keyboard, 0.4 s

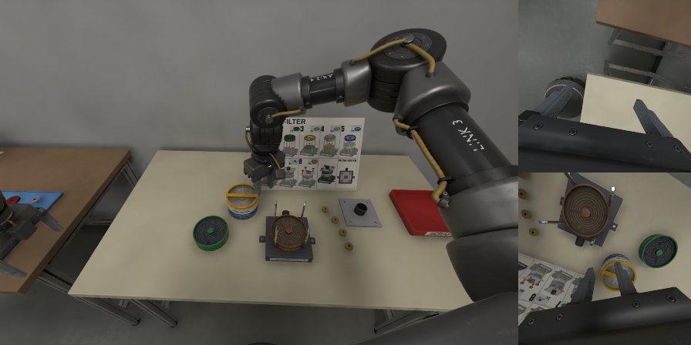R 15 474 427, 0 100 1, -81 0 -58, 36. L -563 508 244, 0 100 0, 5 0 100, 110. Base. Camera 1520, 0 69 72, 100 0 0

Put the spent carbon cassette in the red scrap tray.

R> d63 f21 s57 e29
